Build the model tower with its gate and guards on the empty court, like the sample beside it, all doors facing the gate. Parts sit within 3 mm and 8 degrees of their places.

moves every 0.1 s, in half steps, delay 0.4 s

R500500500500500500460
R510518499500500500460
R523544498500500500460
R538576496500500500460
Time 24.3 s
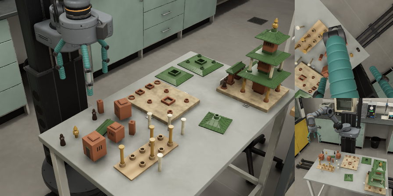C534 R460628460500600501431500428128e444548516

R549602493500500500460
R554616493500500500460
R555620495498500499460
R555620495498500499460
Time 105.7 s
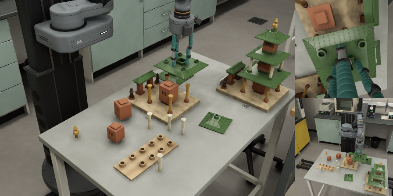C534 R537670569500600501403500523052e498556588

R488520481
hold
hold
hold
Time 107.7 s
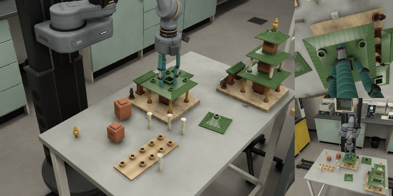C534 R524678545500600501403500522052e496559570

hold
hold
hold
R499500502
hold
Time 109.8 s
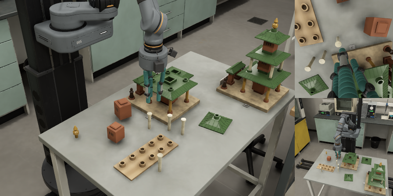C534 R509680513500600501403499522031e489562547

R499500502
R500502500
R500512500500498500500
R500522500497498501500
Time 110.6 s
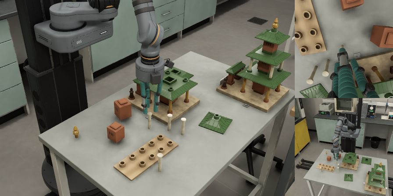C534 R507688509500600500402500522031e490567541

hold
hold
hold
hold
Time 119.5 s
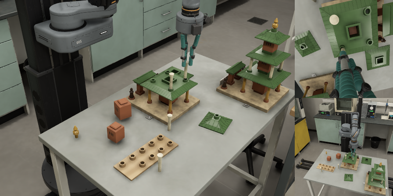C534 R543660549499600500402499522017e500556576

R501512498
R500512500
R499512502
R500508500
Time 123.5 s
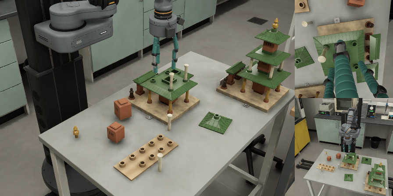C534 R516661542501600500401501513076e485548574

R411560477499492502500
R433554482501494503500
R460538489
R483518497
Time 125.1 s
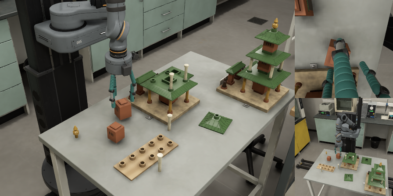C534 R478693532499600500400499499080e475562546

hold
hold
hold
R500500500500500500492
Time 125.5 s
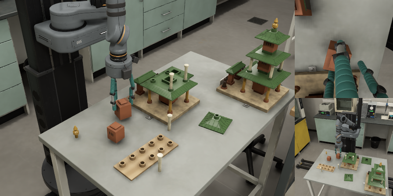C534 R478696532499600500400499499066e475564544

R500498500
R500492500
R502482501
R503458502e494468532
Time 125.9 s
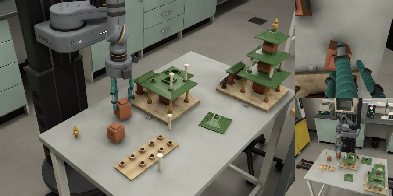C534 R478696532499600500400499499061e475564545

R508434505500496500500e490450553
R526408511500490500500
R545394519500486500500
R566398527500484500500
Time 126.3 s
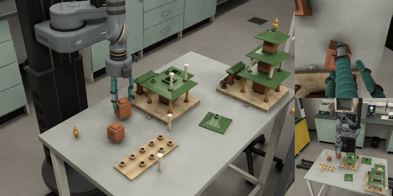C534 R478694532499600500400499499061e475563546

R582410535501482498500
R597428542501480498500
R609446545501480498500
R617470547501482498500
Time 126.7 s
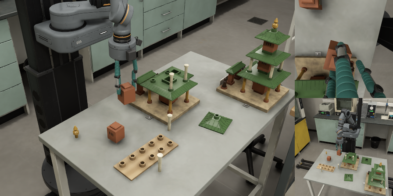C534 R483675534499600500400499493061e474550562

R614490548501486498500
R592512538501490498500
R561526524499494497500
R530520512
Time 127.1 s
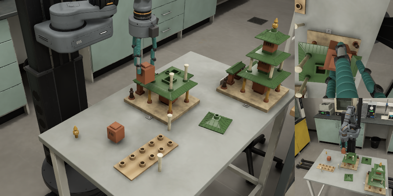C534 R503659543499600500402499479061e478545577

hold
hold
hold
R501500498
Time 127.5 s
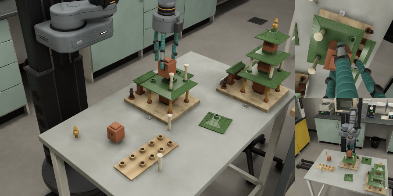C534 R522661551498600500404499471061e488549579

hold
hold
R501500498
hold
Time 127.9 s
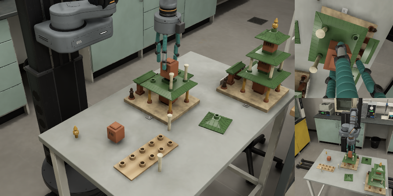C534 R523661552500600500404500471061e488549580

hold
hold
hold
hold
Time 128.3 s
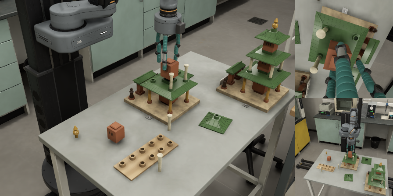C534 R524662551500600500404500471061e489549579

R500502500499500502500
R500504500
R499508502
R499510502
R498510499
R500510500
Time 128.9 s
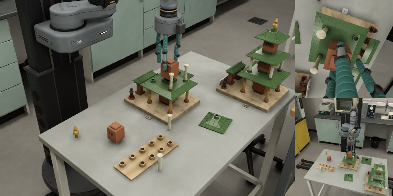C534 R524662551499600500404499471061e489549579

R500510500
R500506500
hold
hold
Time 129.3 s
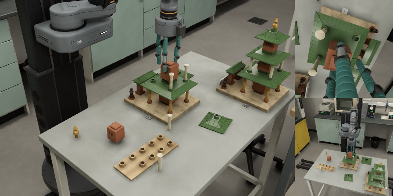C534 R524664551499600500404499471061e490550579

hold
hold
R500498500
hold
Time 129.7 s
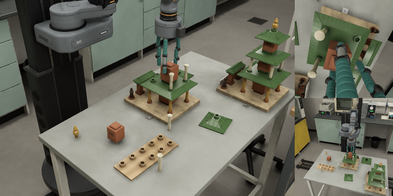C534 R524665551499600500404499471061e491551578

hold
hold
R500500500500500500519
hold
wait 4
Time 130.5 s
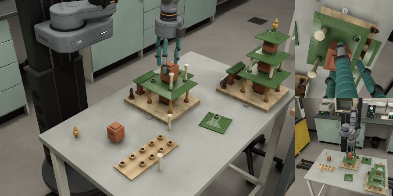C534 R524665551499600500404499471063e491551578

R500494500
R500470500
R499446494500500500460
R499440478500500500460
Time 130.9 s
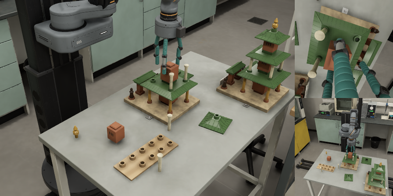C534 R524665551499600500404499471080e491551578

R501450453500500500460
R505476421502498501460
R504506399502498501465
R503538393
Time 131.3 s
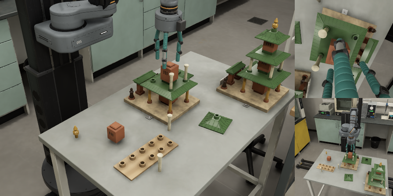C534 R524657550499600499404499471077e488548580

R503562401
R504578411
R503588419
R502596428
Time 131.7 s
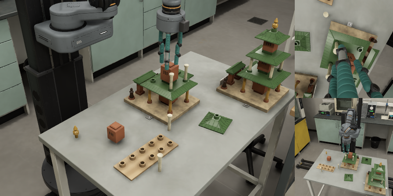C534 R525654533499600500405499470044e488549570

R504594441
R503580462
R500558477
R501530491
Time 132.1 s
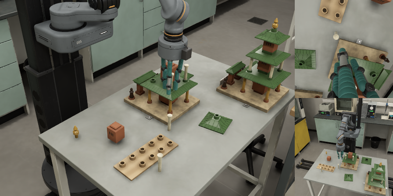C534 R525672514498600501405498470031e495560551

R501508498499500497500
hold
hold
hold
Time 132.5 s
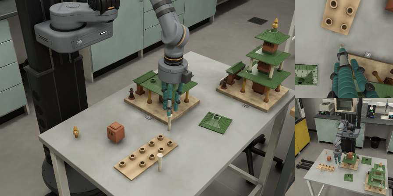C534 R526687506498600501405499470031e500572540

hold
R499500502
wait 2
R500502500
R501510498
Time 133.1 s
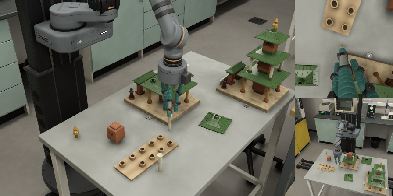C534 R526687506499600501405500470031e500572540

R501520498
R501526498
R502526501
R500520500
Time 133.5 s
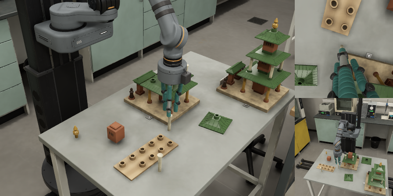C534 R526687506499600501405500470031e500572540

R500512500498500499483
R500506500
hold
hold
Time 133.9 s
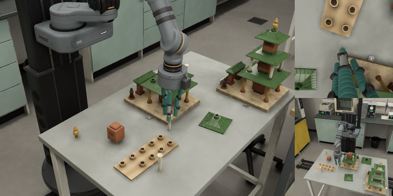C534 R526693506499600501405499470031e501576538

hold
hold
R500500500500500500496
R500492500
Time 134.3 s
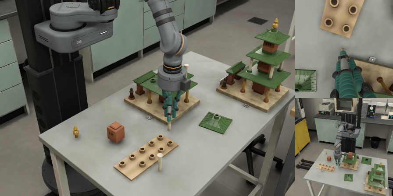C534 R526694506500600500405500470018e501577538

R500482500
R498458503500496500500
R496432510500492500500
R491404525502484501500e474438545
R485388543502476501500
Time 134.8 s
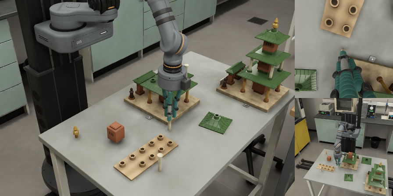C534 R526693506500600500405500470018e501576538

R477388563501470503500
R472396579501466503500
R467414595502464504500
R461436608503464502500
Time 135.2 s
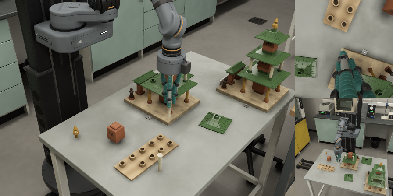C534 R525676510501600500408500462018e497566544

R459470611503470502500
R462504606502476504500
R474532576502482504500
R486546541502490501500
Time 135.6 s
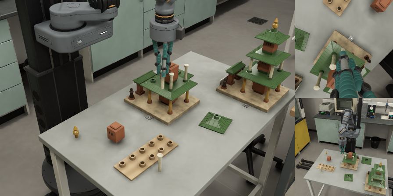C534 R518655528500600499420500439018e487550563

R495534516502496501500
R498512503
hold
hold
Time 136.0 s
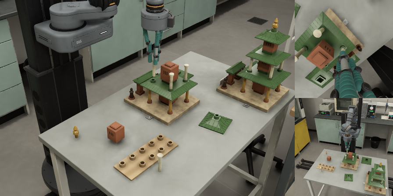C534 R511657547500600500431500427018e480544578

hold
R501504498501500498500
R500506500
R500508500
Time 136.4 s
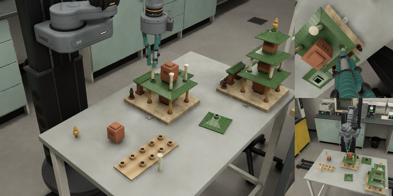C534 R510660548499600500432500426018e481545577

R500510500
R500512500
R500512500
R500510500
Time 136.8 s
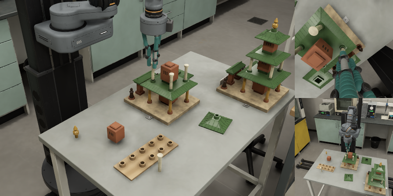C534 R510661548500600501432501427018e481545577

R500508500
hold
hold
R500500500
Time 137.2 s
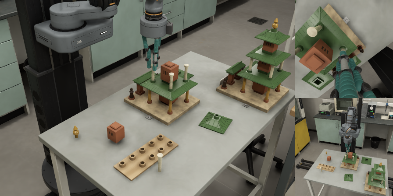C534 R510663548500600501432501426018e482546576

hold
hold
R500500500
R500500500500500500513
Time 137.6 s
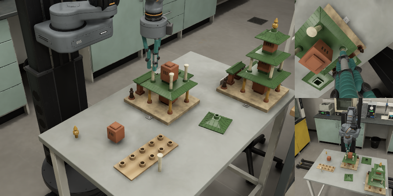C534 R510664548500600501432501426018e483546575

hold
hold
hold
hold
hold
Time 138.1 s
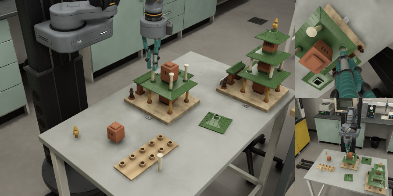C534 R510664548500600501432501427018e483546576

R500496500
R500482500
R501468494
R501460479
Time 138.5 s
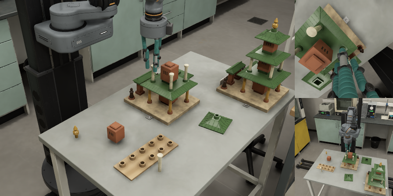C534 R510664548500600501432501426031e483546576

R502466456500498500500
R502484421500496500500
R502504395502494501500
R505518383502492501500
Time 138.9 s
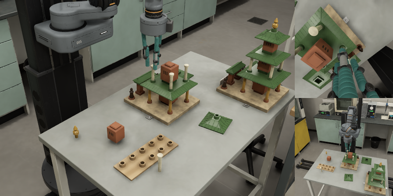C534 R511660547500600500432501427031e481544577

R505528383500490500500
R503532386498490499500
R503536386497488498500
R504538384498488499500
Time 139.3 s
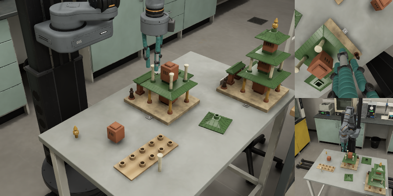C534 R511656532500600501434501425031e482546567

R506540386498490499500
R506544386498490499500
R505546387497488498500
R504546389497490498500
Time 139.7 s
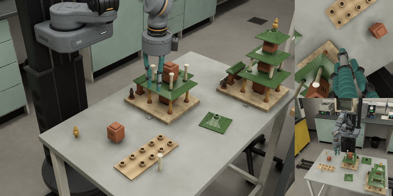C534 R512663507499600501440501420031e486554546

R504548389497490498500
R505550390497492498500
R505550402498494499500
R505546425
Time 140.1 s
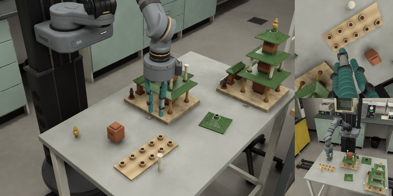C534 R513672482499600502447501415031e489568524

R504536453497498498500
R506518480
R506504494
hold
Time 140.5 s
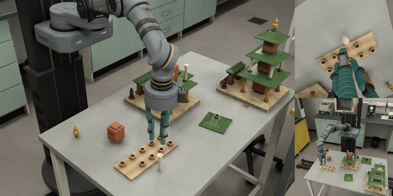C534 R514683459498600502452501412031e488587506

hold
hold
R501516498
R501532498501498498500
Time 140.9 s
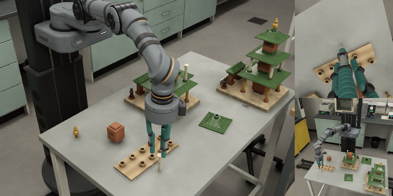C534 R514688453499600501453500412031e487596501

R501532498
R501524498500500500483
R502512501
hold
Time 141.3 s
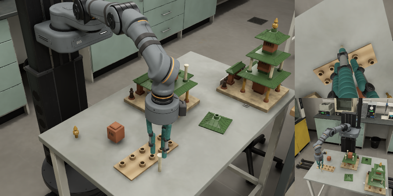C534 R515689453499600500453500412031e487597501

hold
hold
hold
R500498500
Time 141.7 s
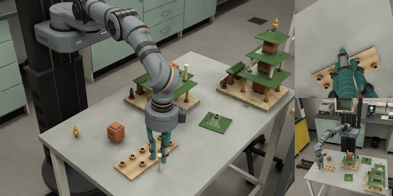C534 R515694453499600501454500411024e487601500

R500492500
R501482503
R500464514500498500500
R503446533
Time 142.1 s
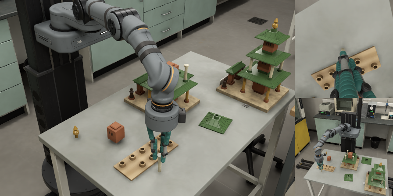C534 R515694453500600501454500411018e487600500

R506426558500498500500
R508412581500496500500e511400573
R508408592501496503500
R509410598502494504500
